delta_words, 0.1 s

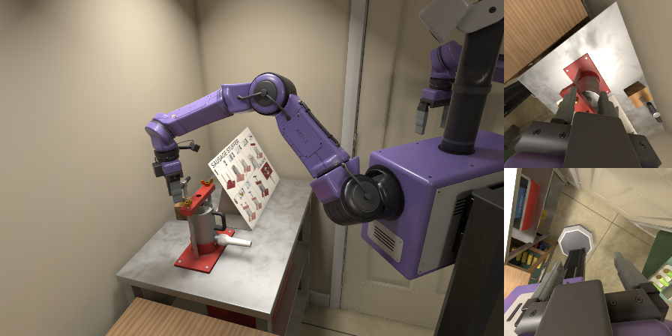R 553 343 937, 0 100 0, 94 0 34, 94. L -262 470 815, 0 100 0, -47 0 88, 42. Base. Camera 722, -3 43 90, 100 6 0

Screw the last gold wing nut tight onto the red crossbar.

R down 1 away 1 L right 19 away 21 ccw 3 close 1
